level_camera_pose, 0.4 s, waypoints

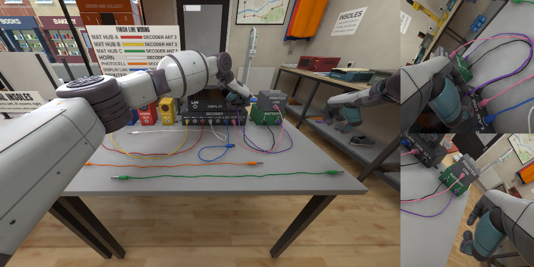R 500 253 431, 26 96 10, 0 -10 100, 5, tips 24 40 133, 26 77 136, 9 54 93. L 191 278 667, 0 95 31, -100 1 -4, 0, tips 24 -43 133, 27 -71 136, 9 -55 80. Base. Head 0 33. Camera 398, 0 55 84, 100 0 0
R625563358526596510500490600005t500500500i500500500m500500500 L548570417500595531400501496000t500500500i500500500m500500500 B500500500 E500500

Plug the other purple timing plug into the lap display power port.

L548570419500595531400501495000t501491496i501509495
